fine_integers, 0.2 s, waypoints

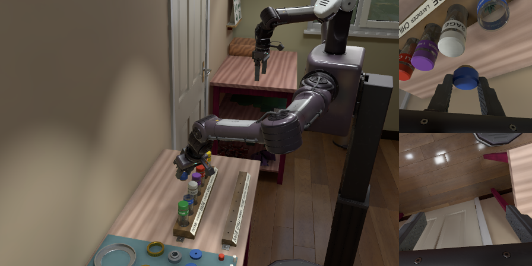R 396 -319 364, 0 0 -100, 0 100 0, 110. L 485 342 161, 44 -25 -86, 48 88 0, 34. Base. Camera -45 1392 912, 36 -82 -44, -91 -41 1
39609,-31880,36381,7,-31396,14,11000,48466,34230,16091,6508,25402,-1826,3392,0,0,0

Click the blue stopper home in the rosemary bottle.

39613,-31895,36381,7,-31409,14,11000,43989,39507,14813,6672,25498,-1713,0,-28,-2,-3
